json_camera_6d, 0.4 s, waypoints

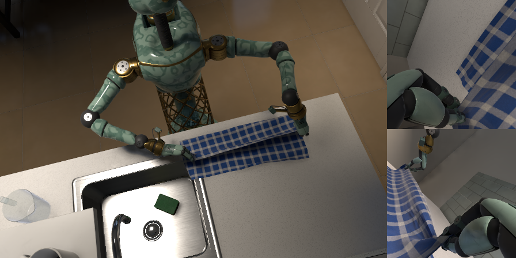R -11 110 1282, 68 46 58, 67 -8 -73, 0, tips 9 38 104, 18 38 104, 2 43 108. L 423 5 1274, 37 12 92, -36 -89 26, 0, tips 12 -33 105, 18 -41 105, 4 -39 106. Camera 2182, -11 -41 -91
{"right": {"position": [-0.011, 0.110, 1.282], "rotation": [0.294, -0.886, 0.360, 0.674, -0.075, -0.735], "gripper": 0.000, "thumb": [0.009, 0.038, 0.104], "index": [0.018, 0.038, 0.104], "middle": [0.002, 0.043, 0.108]}, "left": {"position": [0.423, 0.005, 1.274], "rotation": [-0.857, 0.431, 0.283, -0.363, -0.894, 0.261], "gripper": 0.000, "thumb": [0.012, -0.033, 0.105], "index": [0.018, -0.041, 0.105], "middle": [0.004, -0.039, 0.106]}}

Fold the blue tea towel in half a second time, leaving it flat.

{"right": {"position": [-0.009, 0.112, 1.281], "rotation": [0.294, -0.886, 0.359, 0.675, -0.074, -0.734], "gripper": 0.000, "thumb": [0.017, 0.066, 0.088], "index": [0.015, 0.021, 0.094], "middle": [0.005, 0.028, 0.099]}, "left": {"position": [0.423, 0.007, 1.274], "rotation": [-0.856, 0.431, 0.285, -0.360, -0.894, 0.267], "gripper": 0.000, "thumb": [0.017, -0.067, 0.088], "index": [0.015, -0.020, 0.093], "middle": [0.004, -0.028, 0.099]}}
